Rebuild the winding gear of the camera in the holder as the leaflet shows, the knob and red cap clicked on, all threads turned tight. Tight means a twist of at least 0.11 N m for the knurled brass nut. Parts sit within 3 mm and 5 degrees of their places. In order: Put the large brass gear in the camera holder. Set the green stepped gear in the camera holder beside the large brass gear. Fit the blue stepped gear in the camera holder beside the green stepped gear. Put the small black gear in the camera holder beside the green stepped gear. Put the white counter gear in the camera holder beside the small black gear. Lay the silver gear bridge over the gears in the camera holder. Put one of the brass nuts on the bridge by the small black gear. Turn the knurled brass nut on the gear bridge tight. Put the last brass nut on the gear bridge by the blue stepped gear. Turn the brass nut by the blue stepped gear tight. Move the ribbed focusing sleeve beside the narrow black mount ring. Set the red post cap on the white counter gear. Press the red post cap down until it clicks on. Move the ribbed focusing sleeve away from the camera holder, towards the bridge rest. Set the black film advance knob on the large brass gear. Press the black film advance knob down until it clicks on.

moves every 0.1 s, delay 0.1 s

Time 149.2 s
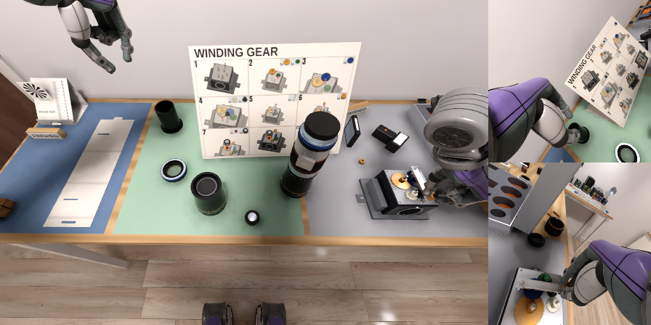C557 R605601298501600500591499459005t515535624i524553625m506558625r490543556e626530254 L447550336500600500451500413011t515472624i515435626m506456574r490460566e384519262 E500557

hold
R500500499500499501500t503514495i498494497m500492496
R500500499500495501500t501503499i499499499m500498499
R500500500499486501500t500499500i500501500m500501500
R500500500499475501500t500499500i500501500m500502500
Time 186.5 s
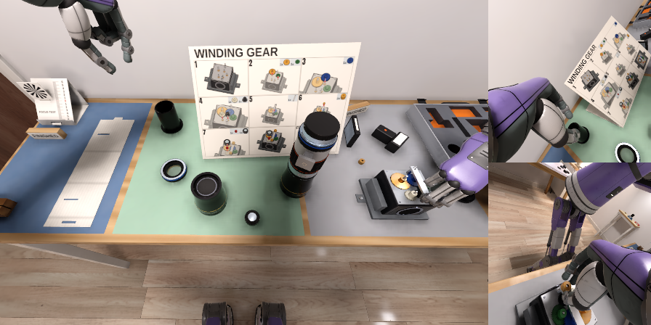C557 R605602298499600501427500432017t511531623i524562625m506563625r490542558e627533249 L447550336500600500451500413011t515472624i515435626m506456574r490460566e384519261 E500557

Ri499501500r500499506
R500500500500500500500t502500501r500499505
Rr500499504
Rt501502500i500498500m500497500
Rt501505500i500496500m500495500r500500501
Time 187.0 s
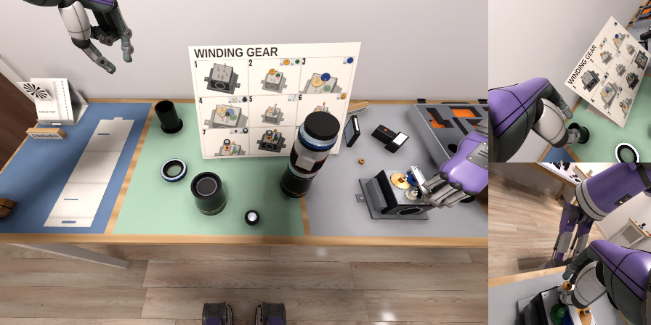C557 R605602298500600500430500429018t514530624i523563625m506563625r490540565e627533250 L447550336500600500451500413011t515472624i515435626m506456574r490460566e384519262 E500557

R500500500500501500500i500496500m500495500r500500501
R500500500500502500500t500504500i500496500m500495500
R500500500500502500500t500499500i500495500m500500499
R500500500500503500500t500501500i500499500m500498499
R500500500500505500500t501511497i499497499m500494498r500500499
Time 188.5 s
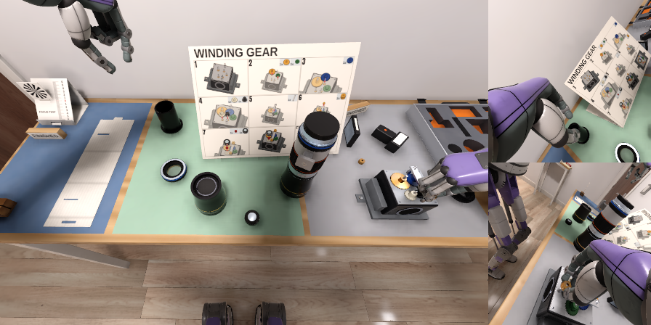C557 R605602298500600500403500524005t511537623i524558625m506555624r490541558e629526229 L447550336500600500451500413011t515472624i515435626m506456574r490460566e384519261 E500557

R499500499500510500500t510523490i497488495r500501498
hold
Rt511523490r500501499
hold
Rt509518494i498491497m500494497
Rt503506498i499497499m500498499
Rt500499500i500501500m500501500
Rt500499500i500501500m500501500
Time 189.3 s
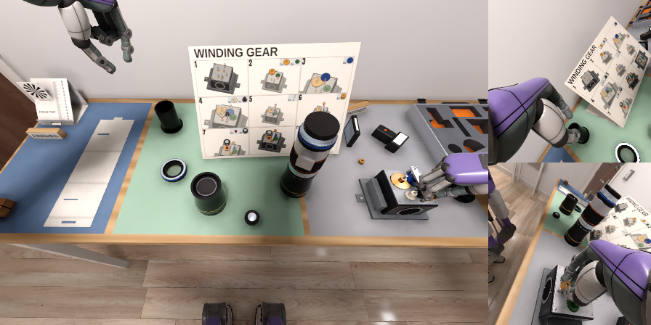C557 R605602298500600500404500529007t510535623i524558625m506557625r490543556e629525227 L447550336500600500451500413011t515472624i515435626m506456574r490460566e384519261 E500557

Rt501499500i500502500m500502500
Rt501499500i500503500m500502500
Rt501497500i500504500m500504500
Ri500502500
hold
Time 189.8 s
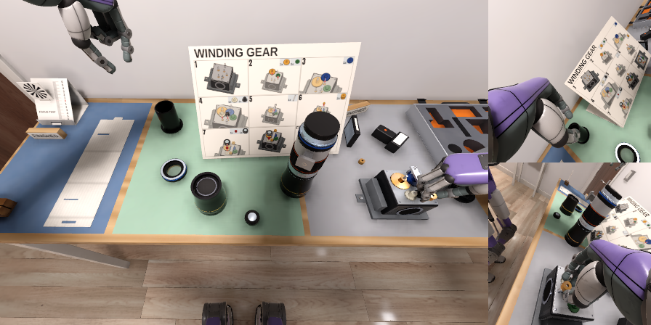C557 R605602298500600500404500529015t511532624i525562625m506561624r490543556e630525227 L447550336500600500451500413011t515472624i515435626m506456574r490460566e384519262 E500557

Rt502498500i499500500m500502500r500498505
Rt503499500i499501500r500497506
R500499500t503499501m501502501r500498507
R500497500r500500505
R500487502t502500500r500500504e500501496
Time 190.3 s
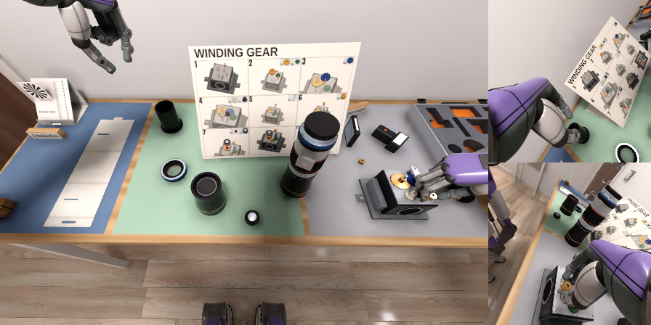C557 R605601298500600500404500529018t514530624i524563625m507563625r490540564e630524227 L447550336500600500451500413011t515472624i515435626m506456574r490460566e384519262 E500557

R499479507500499500500t501500500e500502499
R494483524500496500500r500500501
R488493542500493500500
R485499553500492500500
R486503554500491500500
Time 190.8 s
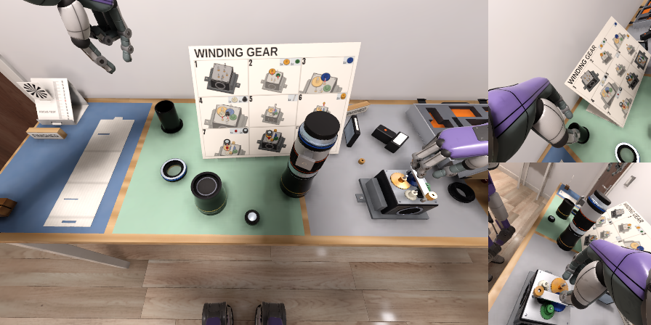C557 R600595316500600500402500519018t515530624i524563625m507563625r490540566e629530241 L447550336500600500451500413011t515472624i515435626m506456574r490460566e384519261 E500557

R487511551500490500500
R489522544500491499500e481516554
R494536529500491499500e481516541
R500544513501492499500e485518527
R503541502501494500500e490517514
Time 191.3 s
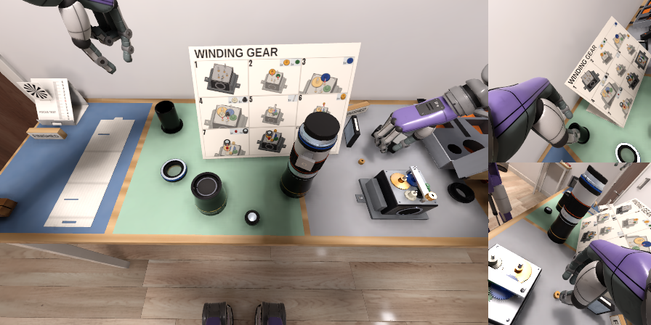C557 R596612332500600500400500502018t515530624i524563625m507563625r490540566e619540266 L447551336500600500451500413011t515472624i515435626m506456574r490460566e384519261 E500557

R503531499501496500500
R502517499
hold
hold
hold
R496504503500499499500t500496500i500505501m500504500
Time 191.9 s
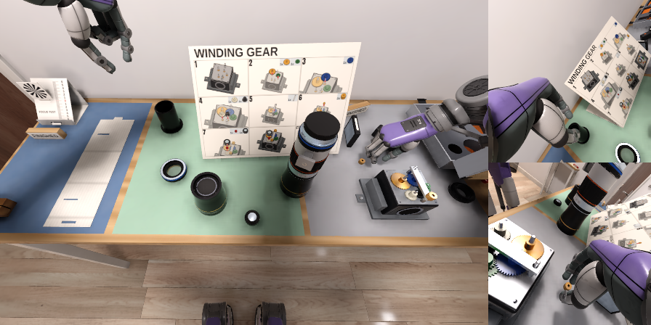C557 R597618332500600500400500500018t515530624i524563625m507563625r490540566e617544268 L447550336500600500451500413011t515472624i515435626m506456574r490460566e384519262 E500557

R492508505
R491510506
R492509506i500501500
R491509506
R492510505
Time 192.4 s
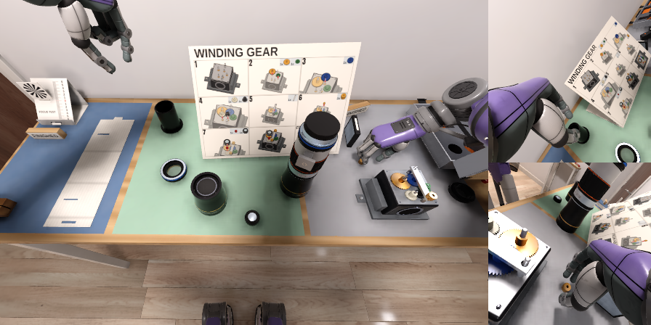C557 R592623335501600500400501499026t515526624i524568626m507567625r490540566e614547272 L447550336500600500451500413011t515472624i515435626m506456574r490460566e384519262 E500557

R495512504
R498512502
hold
R500502500
R500500500
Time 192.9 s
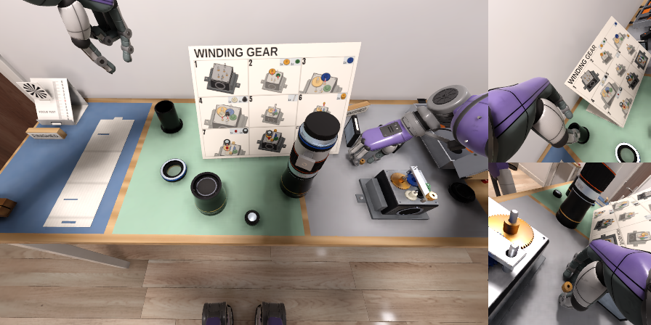C557 R591627336500600500400500499026t515526624i524568626m507567625r490540566e612549274 L447550336500600500451500413011t515472624i515435626m506456574r490460566e384519262 E500557

hold
Rt500503500i500496500m500497500
Rt500505500i500494500m500495500
Ri500494500m500494500
Rt500504500i500494500m500494500
Rt500504500i500494500m500494500
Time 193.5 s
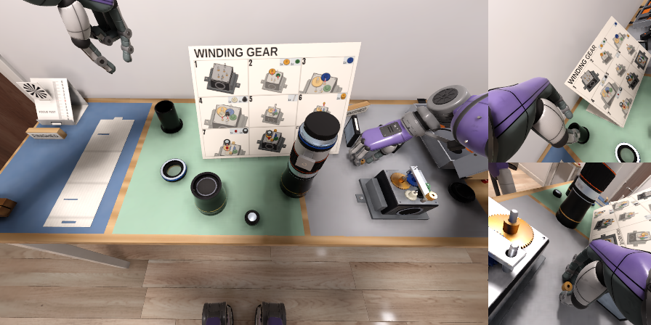C557 R591627336501600500400501499015t515531624i524561626m507561626r490540566e612549274 L447550336500600500451500413011t515472624i515435626m506456574r490460566e384519262 E500557

Rt500504500i500494500m500494500
Rt500502500i500493499m500499499
Rt500499500i500493499
Rt501505499i499498499m499496499
Rt501509498i499499499m499495499r500501498
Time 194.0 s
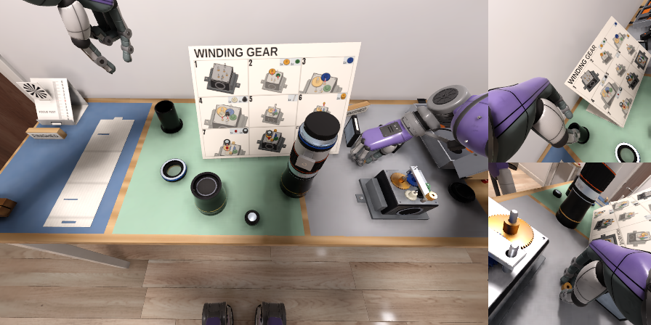C557 R591627336501600500400501499009t515531625i524554626m506558625r490540566e612549274 L447550336500600500451500413011t515472624i515435626m506456574r490460566e384519262 E500557

Rt501508498i499498499r500500497
Ri499496498m500496498r500500497
Rr500500497
Rt500507498r500500497
hold
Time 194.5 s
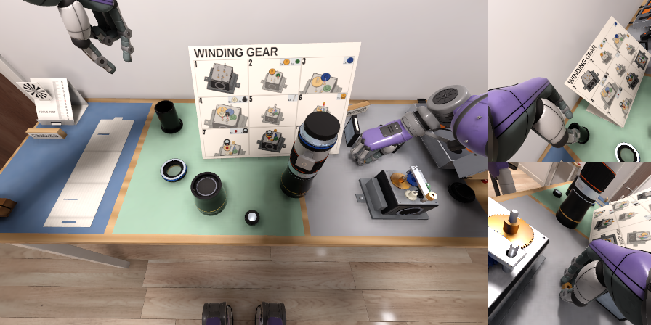C557 R591627336501600500400501499008t515533625i524554625m506557625r490540562e612549274 L447550336500600500451500413011t515472624i515435626m506456574r490460566e384519261 E500557

R500498500t499507498i499497499r500501498
R500485500500499500500
R501469499500495500500
R504453495500482500500e505478502
R507445490499469500500e500476508
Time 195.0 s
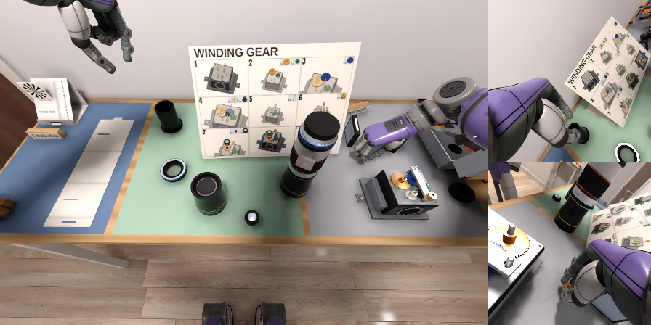C557 R592615335501600501401501486008t514533624i523554625m506557625r490541559e614543273 L447550336500600500451500413011t515472624i515435626m506456574r490460566e384519262 E500557

R509444486499462500500t500508498m500494498r500501499e498478510
R512449481499459500500t500509498r500501498e499480507
R520465470499458500500i500496499e505484496
R526484462499461500500t500510497r500501498
R524501466499470500500
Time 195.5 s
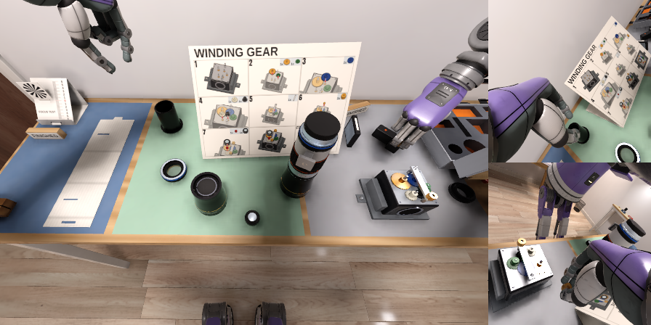C557 R599593324500600501430501428008t514533625i524554625m506557626r490542557e617534272 L447550336500600500451500413011t515472624i515435626m506456574r490460566e385519261 E500557

R516512476499480500500i499497499m499493497
R508511487499489500500
hold
hold
hold
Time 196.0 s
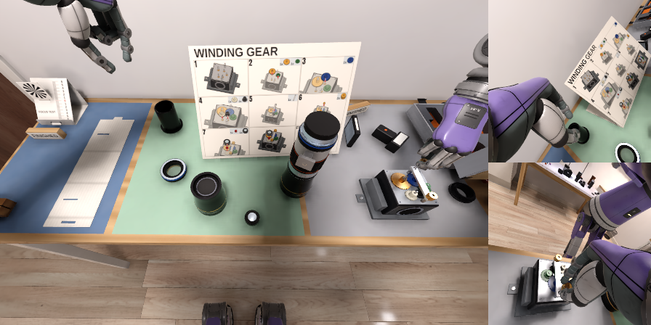C557 R605596316500600501451500413007t514533624i524554625m506557626r490543556e619534269 L447550335500600500451500413011t515472624i515435626m506456574r490460566e384519261 E500557

R500507501
R500513501499500500500
R499513501
R499510500
R500505500
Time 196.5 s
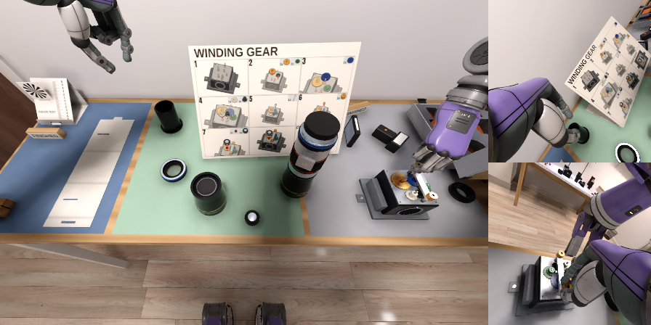C557 R605601316500600500451500413007t514533624i524554625m506556626r490543556e618536270 L447550335500600500451500413011t515472624i515435626m506456574r490460566e384519261 E500557

Rt499508498i499498499
Rt499509498i499497499
Rm500494497
R500501500500501500500t500512497i499496499m500493497
R500501500500503500500t501519493i498493497m500490494
R500501501500507500500t501523491i498491496m500488493
R500501501500516500500t501523491i498491496
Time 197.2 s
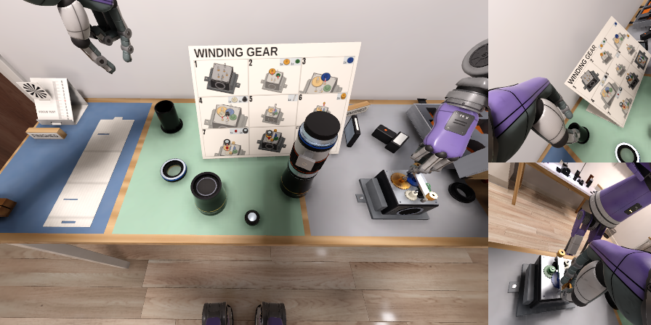C557 R605601316500600500444500417006t514534624i524554625m507557625r490543556e618537270 L447550336500600500451500413011t515472624i515435626m506456574r490460566e384519262 E500557

R500501500500526500500m499486493
R500501500500538500500
R500501501500548500500e514493470
R500501501500555500500
R500501501500555500500
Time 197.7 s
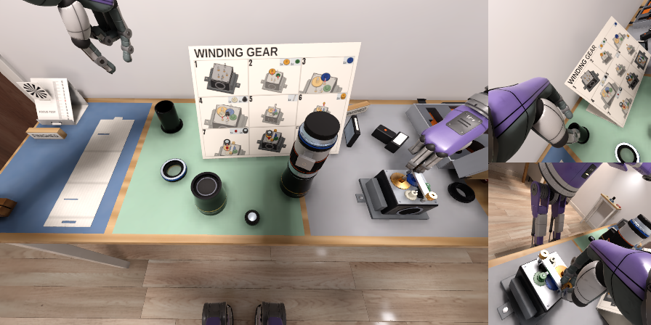C557 R605602316500600499401500484006t513534624i524553625m508557625r490543556e624535258 L447550336500600500451500413011t515472624i515435626m506456574r490460566e384519262 E500557

R501501501500556500500
R501501501500554500500
R501501500501552500500t503522492
R501501500501550499500
R501501500500544500500
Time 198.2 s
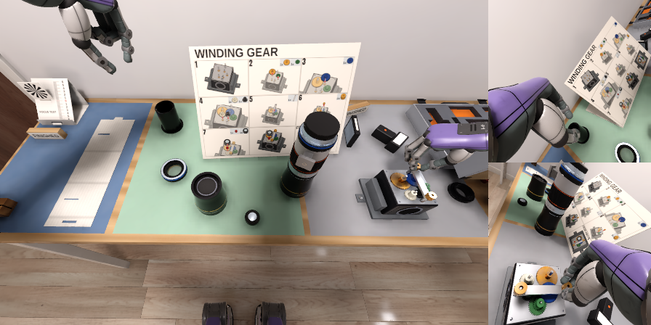C557 R605602316501600500430501572006t514534624i524553625m508558625r490543556e630528234 L447550336500600500451500413011t515472624i515435626m506456574r490460566e385519262 E500557

R502501500500536501500
R502501500500533500500e501496484
R501501500500531500500t504522492m497484492
R501501500500530500500
R501501499500531500500
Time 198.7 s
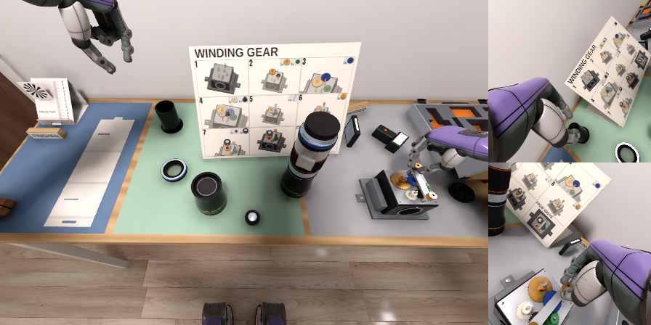C557 R605602316500600499482500598003t516535624i524555625m503553624r490543556e630525227 L447550336500600500451500413011t515472624i515435626m506456574r490460566e384519262 E500557

R501500500500530500500t501521492i497490496m502489494
R500501500500535500500
R500501501500541500500t500519493i497487495m503491495
R499500501501547500500i497488496
R499500502501550500500
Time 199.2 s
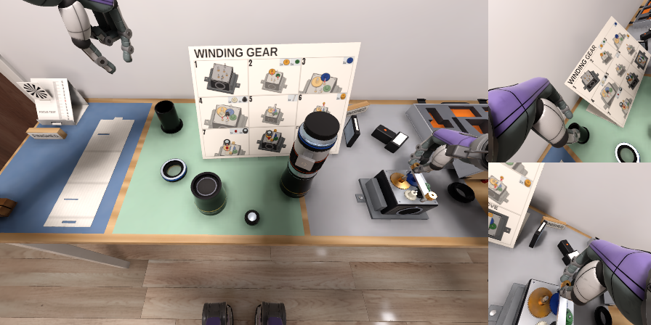C557 R605602316500600500554500584005t518536624i526558627m506553624r490543556e629527232 L447550336500600500451500413011t515472624i515435626m506456574r490460566e384519262 E500557

R498500503501553500500t496519492
R498500503500555501500i495484493m499492495
R498500503500554501500e488515550
R498500502500553500500t502522491i496486494
R498500502500550500500t506522492i498488495
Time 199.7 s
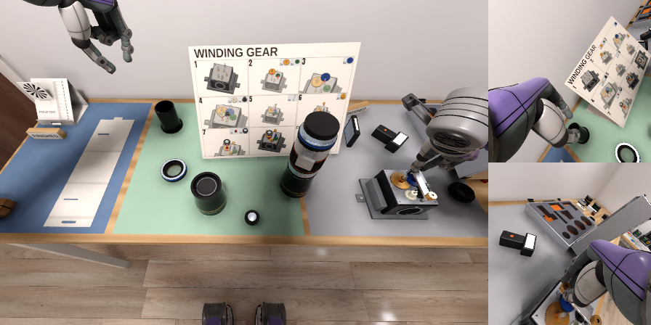C557 R605602316501600500600499500004t508535623i523554625m507554624r490543556e625536256 L447550336500600500451500413011t515472624i515435626m506456574r490460566e384519262 E500557

R498500501500540501500
R498499502500528501500t511521493m498489495
R498499502500514501500
Rt512520493
hold
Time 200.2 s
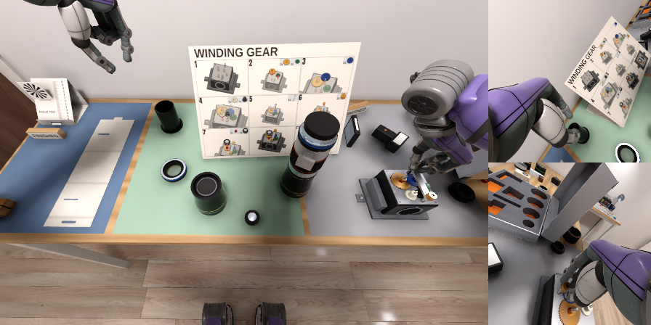C557 R605602316501600500594499466002t509536623i525554625m505551623r490543556e621539264 L447550336500600500451500413011t515472624i515435626m506456574r490460566e384519262 E500557

Rt513521493i496488495m501493496
R499499502500499501500t507513496i497492497m500497498
R500499503500497501500t500502499i499498499m500501500
R500500503500492501500t498499500i500499500m500502501
R500500502500483500500t499498500i500500499m500503501
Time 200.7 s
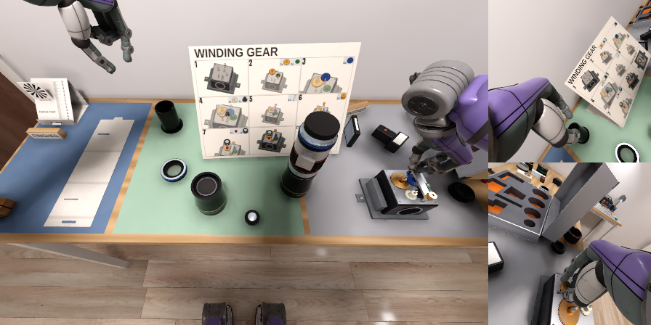C557 R605602316501600500597499475005t508534624i525557626m505552623r490543556e621539263 L447550336500600500451500413011t515472624i515435626m506456574r490460566e384519262 E500557

R500500502500470501500t500498500i500501499m500503500
R499500502500456501500t500498500i500502500m499503500
R499500501500447501500t503495500i500508500m500508500r500499503
R499500500500444500500t505496500i499507500m501510501r500499505
R500500500500443500500t505498501i499504500m502509502r500499505
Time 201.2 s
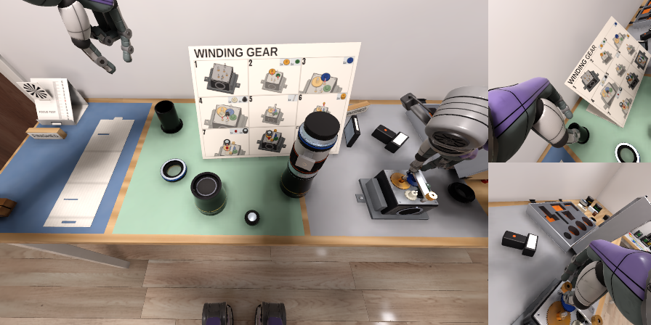C557 R605602317500600500581500559019t512529624i524564625m505563624r490542560e628533246 L447550336500600500451500413011t515472624i515435626m506456574r490460566e384519262 E500557

R500500499500443501500t504500501m501503501r500499505
R500500499500446501500r500499504
R500500499500454501500r500499504
R500500500500459501500
R501500500500463501500m501500500r500499501e500496488
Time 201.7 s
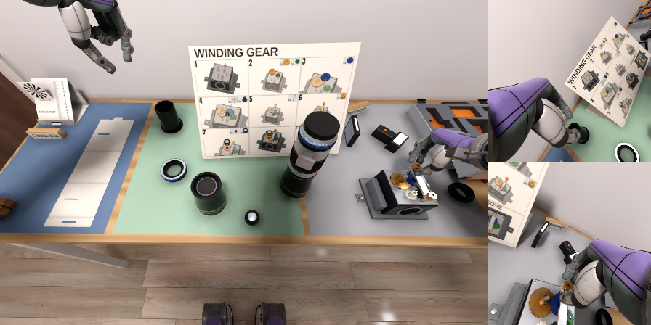C557 R604602316500600499505501600019t514529625i524564626m506564625r490541566e630525228 L447550336500600500451500413011t515472624i515435626m506456574r490460566e384519262 E500557

R502500500501467501500
R501499501501469501500
R501500500500470500500
R500500500500470500500
R500500500500467500500
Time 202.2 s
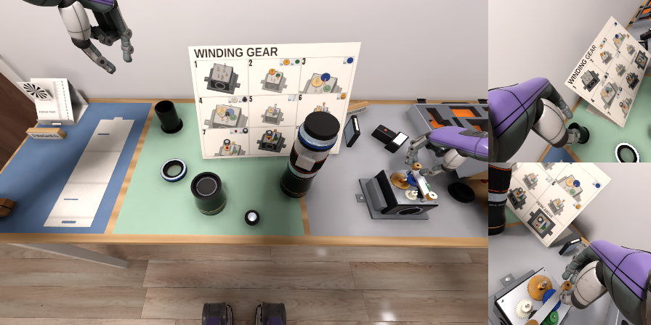C557 R605602316500600500455500589019t514529625i524564626m507564625r490540566e630525229 L447550336500600500451500413011t515472624i515435626m506456574r490460566e384519262 E500557

R500500501500464500500
R499500501500460500500
R499500500500453500500
R500500500500446500500
R500500501500443500500
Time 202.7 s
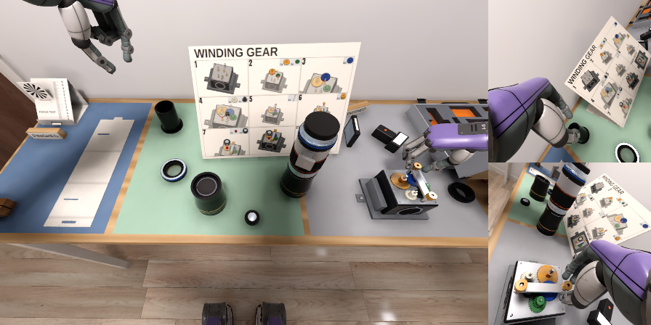C557 R605602316500600500404500529019t514529625i524564626m507564625r490540566e628532243 L447550336500600500451500413011t515472624i515435626m506456574r490460566e384519262 E500557

R500500501500442500500e487513550
R500500500499444499500
R500499500499443499500
R500500500499443499500
R500501500500447499500
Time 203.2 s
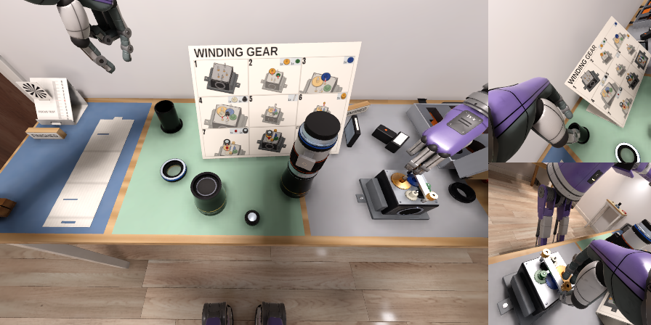C557 R605601316499600500436499423019t514529625i524564626m507564625r490540566e620537267 L447550335500600500451500413011t515472624i515435626m506456574r490460566e384518261 E500557

R501501500500459499500
R501500500500472499500
R501500500500487499500
hold
hold
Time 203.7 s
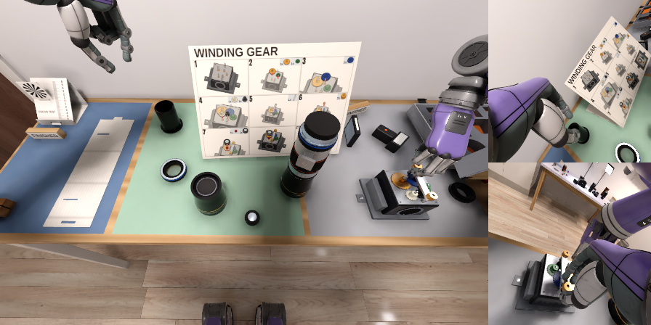C557 R605601316500600500465500406019t514529625i524564626m507564625r490540566e617538271 L447550335500600500451500413011t515472624i515435626m506456574r490460566e384519261 E500557

R500501500500501499500t501502500i500498500m500499500
R499501500500502499500t501506500i500494500m500495500
R500500500500503500500
R500500500500506500500t500505500i500494500m500495500
R500500500500515500500t500500499i500494499m500495500e502497497
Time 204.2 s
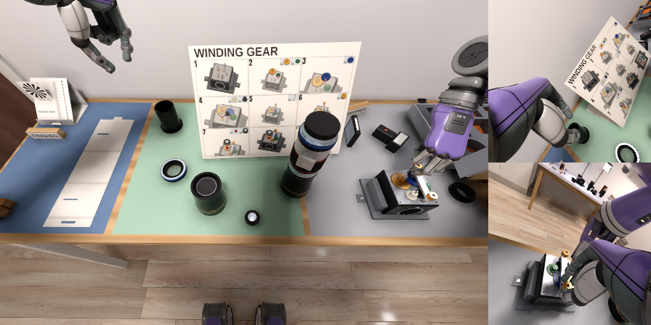C557 R605601316500600500460500408010t515533625i524558626m507560625r490540566e617538271 L447550335500600500451500413011t515472624i515435626m506456574r490460566e384519261 E500557

R500500500500525500500t500503499i499498499m499500500
R500500500500538500500t501512496i498496498m499497498r500500499
R501501500500549500500t502520494i498493497m499493496r500500497
R500500500500554500500t504524491i498489496m500490495
R499499499501555500500r500500497
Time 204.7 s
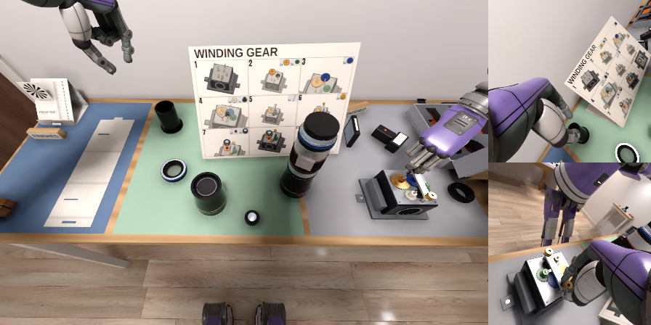C557 R605602317501600499405501469006t514536624i524556625m506558625r490540563e622537261 L447550336500600500451500413011t515472624i515435626m506456574r490460566e384519262 E500557

R499499499501556501500r500500497
R499499499501556501500
R499499500500556500500m499490495r500500497
R499499500500554500500
R500500501501546500500m499489495r500501497
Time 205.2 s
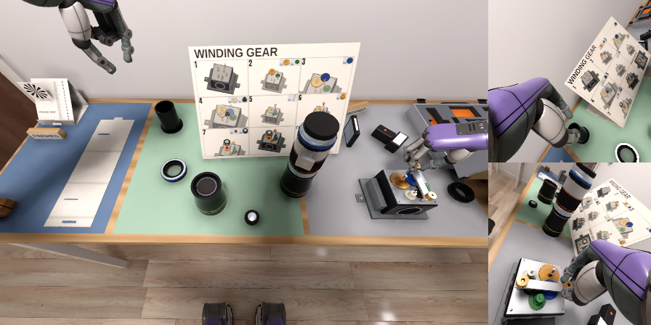C557 R605602316501600499419501558006t514536624i524555625m506559625r490540559e629529237 L447550336500600500451500413011t515472624i515435626m506456574r490460566e384519262 E500557

R500500501501538500500e501491476 Le501500500
R500499501501535500500
R500499501501533501500r500501499
R500500501500531501500
R500500501500530500500
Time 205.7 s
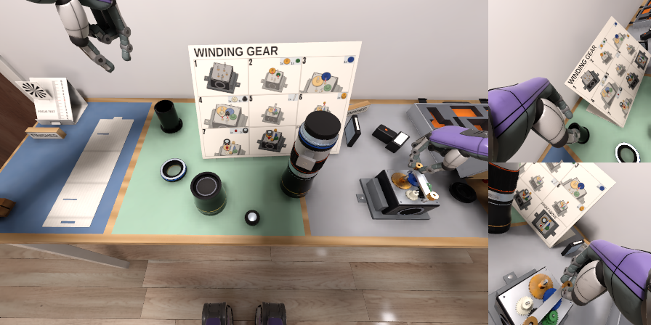C557 R605601316500600499471501596006t514536624i525556625m506558625r490542557e629523227 L447549335500600500451500413011t515472624i515435626m506456574r490460566e384518261 E500557

R500500501500531500500t505521492r500501499
R500500501500534500500
R500500501500537500500
R500499501501541500500
R501499501501547500500
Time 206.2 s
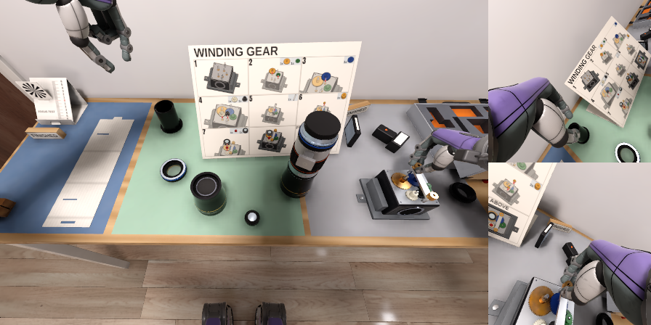C557 R604601316499600500536501593006t515536624i525556625m506559625r490543556e630526230 L447550335500600500451500413011t515472624i515435626m506456574r490460566e384518261 E500557

R501499502500553500500
R501499502500557499500e494521548
R501499501500557499500 Le500502500
R502499501500555499500
R501500500499553500500
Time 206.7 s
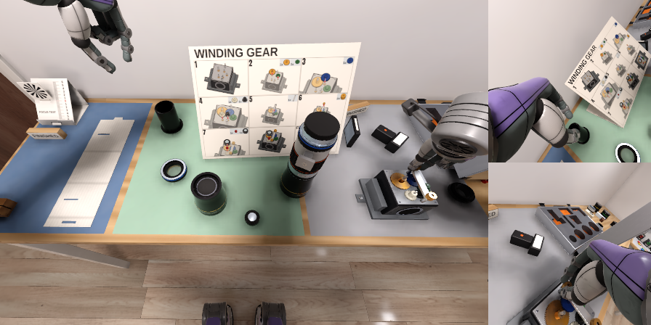C557 R605602317500600501598500519006t516536624i524555625m506558625r490543556e625537253 L447550336500600500451500413011t515472624i515435626m506456574r490460566e384519262 E500557

R501500500499542500500e487509532
R501499500499530500500
R501499500499515500500t502522491
hold
hold
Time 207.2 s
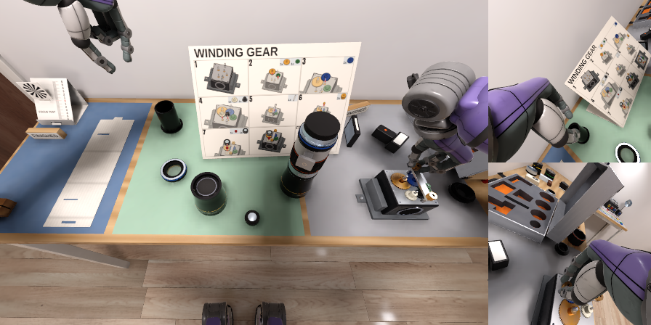C557 R605602317501600500596500474006t516536624i524555625m506558625r490543556e621539263 L447550336500600500451500413011t515472624i515435626m506456574r490460566e384519262 E500557

R501499499500498500500t501515495i498494497m500493496
R501500499500494500500t500503499i499499499m500498499
R501500499500486501500t500499500i500501500m500501500
R501499499499475501500t500499500i500501500m500502500
R500500500499461500500t500499500i500502500m500502500
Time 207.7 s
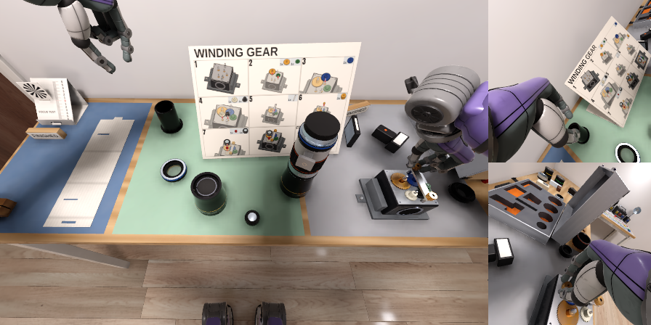C557 R605601317500600500600500503011t516532625i524557625m506560625r490543556e623538259 L447550336500600500451500413011t515472624i515435626m506456574r490460566e384519262 E500557

R500501499500450500500t500499499i500502500m500503500
R500500499500444501500t500497499i500506500m500504500r500499502
R500500499500443501500t499496499m500503500r500499505
R500500499500442500500t499497500r500499506
R499500499500444501500t499500500r500499506
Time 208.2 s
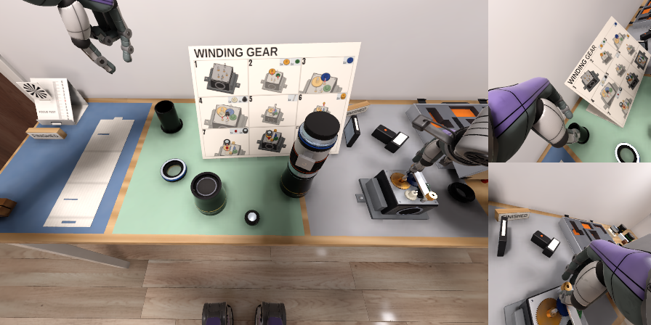C557 R605602316501600499549500587020t515528624i524563625m506564625r490541561e629529236 L447550336500600500451500413011t515472624i515435626m506456574r490460566e384519262 E500557

R500500499501452501500r500499505
R501500500501460501500r500499504
R500500500500465501500
R501499500500467501500
R501499501501469500500
